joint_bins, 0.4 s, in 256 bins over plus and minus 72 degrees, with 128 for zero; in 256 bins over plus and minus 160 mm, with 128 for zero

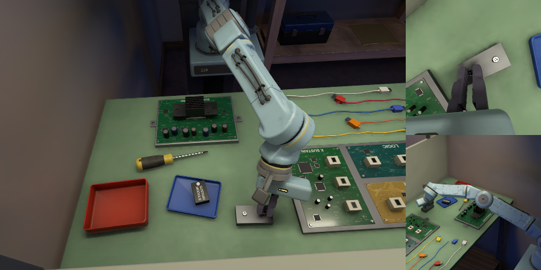R joints 3 71 38 33 -77 68 -154, 867 48 47, 50 -18 -85, -33 -94 0, 9. Torso joints 464. Camera 1055 -79 570, -61 1 -79, 5 100 -3

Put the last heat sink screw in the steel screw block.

128 129 128 129 128 126 130 1 128
